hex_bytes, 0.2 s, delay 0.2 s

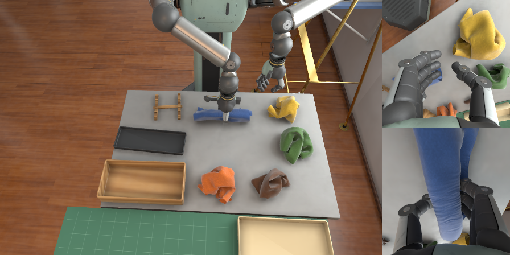R 115 1056 740, 0 100 3, 6 -3 100, 18, tips 0 -20 143, 23 16 146, 0 16 146, -23 16 146. L 304 946 808, 1 100 0, 81 -1 -59, 21, tips 0 20 145, 23 -18 147, 0 -18 146, -23 -18 147. Base. Camera 1870, -3 84 54, 100 4 0

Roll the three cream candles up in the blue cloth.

80C7F9748800800800FB1800800800800800800800800800800800800800800800800800800D61800800800800800800800800800800800800800800800
